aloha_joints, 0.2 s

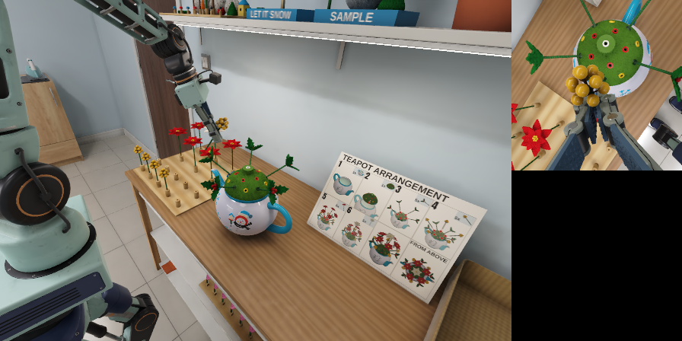R joints -34 6 -12 115 -21 47 74, 480 106 348, 33 -17 -93, -60 -79 -7, 2. Torso joints 386. Base. Camera 136 -513 666, 54 65 -53, 78 -62 4
[-0.600, 0.101, -0.207, 2.005, -0.371, 0.817, 1.286, 0.02, 0.386, 0.000, 0.000, 0.000]

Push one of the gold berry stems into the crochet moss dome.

[-0.418, 0.159, -0.265, 1.889, -0.119, 0.830, 0.933, 0.00, 0.386, 0.000, 0.000, 0.000]
